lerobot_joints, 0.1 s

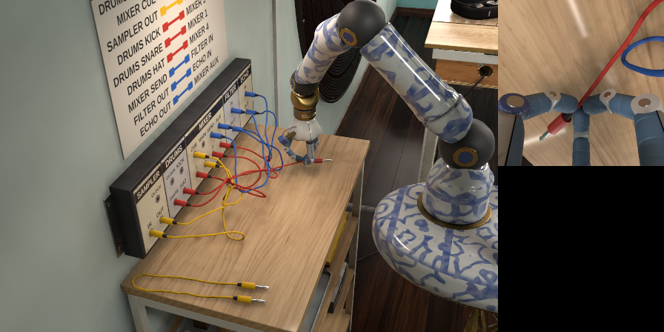R joints -3 40 -33 109 32 41 4, 467 -174 25, 0 -1 -100, 60 -80 0, 3, tips 0 -13 134, 9 6 133, -5 3 135. Torso joints 581. Base. Camera 90 1079 896, 33 -76 -56, -93 -37 -5
{"j1.pos": -2.9, "j2.pos": 39.7, "j3.pos": -33.0, "j4.pos": 109.0, "j5.pos": 31.7, "j6.pos": 40.6, "j7.pos": 4.2, "grip.pos": 2, "thumb_x.pos": 0.0, "thumb_y.pos": -12.6, "thumb_z.pos": 133.7, "index_x.pos": 9.2, "index_y.pos": 5.5, "index_z.pos": 132.9, "middle_x.pos": -4.9, "middle_y.pos": 3.2, "middle_z.pos": 134.6, "t1.pos": 581.1, "forward.pos": 0.0, "left.pos": 0.0, "turn_left.pos": 0.0}

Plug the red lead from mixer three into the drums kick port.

{"j1.pos": -3.3, "j2.pos": 39.0, "j3.pos": -33.6, "j4.pos": 108.8, "j5.pos": 30.9, "j6.pos": 41.6, "j7.pos": 4.8, "grip.pos": 0, "thumb_x.pos": 0.0, "thumb_y.pos": -7.6, "thumb_z.pos": 130.7, "index_x.pos": 3.5, "index_y.pos": 1.7, "index_z.pos": 129.1, "middle_x.pos": 0.1, "middle_y.pos": 0.2, "middle_z.pos": 129.6, "t1.pos": 581.1, "forward.pos": 0.2, "left.pos": 0.0, "turn_left.pos": 0.0}
